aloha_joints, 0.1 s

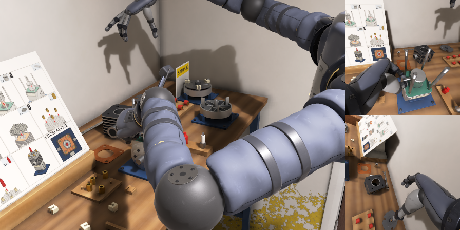R joints 98 50 -74 69 94 -76 -12, 653 -325 1093, 0 0 -100, 85 52 0, 85, tips 11 -9 123, 21 90 125, 3 90 125, -18 145 97, -38 124 84. L joints 73 44 -81 114 53 -48 84, 530 18 922, -8 -58 -81, -99 12 1, 0, tips 16 -37 124, 17 -57 126, 6 -45 63, -10 -43 55, -22 -42 50. Torso joints 629. Base. Camera 225 841 1380, 24 -88 -42, -97 -26 -1
[1.274, 0.761, -1.411, 1.985, 0.930, -0.842, 1.458, 0.00, 0.016, -0.037, 0.124, 0.017, -0.057, 0.126, 0.006, -0.045, 0.063, -0.010, -0.043, 0.055, -0.022, -0.042, 0.050, 1.711, 0.876, -1.295, 1.207, 1.645, -1.329, -0.203, 0.88, 0.011, -0.009, 0.123, 0.021, 0.090, 0.125, 0.003, 0.090, 0.125, -0.018, 0.145, 0.097, -0.038, 0.124, 0.084, 0.629, 0.000, 0.000, 0.000]

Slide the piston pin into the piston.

[1.272, 0.749, -1.410, 1.984, 0.921, -0.849, 1.468, 0.00, 0.021, -0.064, 0.112, 0.021, -0.030, 0.112, 0.006, -0.045, 0.063, -0.010, -0.042, 0.056, -0.021, -0.041, 0.051, 1.711, 0.875, -1.295, 1.206, 1.645, -1.328, -0.204, 0.88, 0.011, -0.009, 0.123, 0.020, 0.091, 0.125, 0.004, 0.091, 0.125, -0.018, 0.145, 0.097, -0.039, 0.126, 0.081, 0.629, 0.000, 0.000, 0.000]
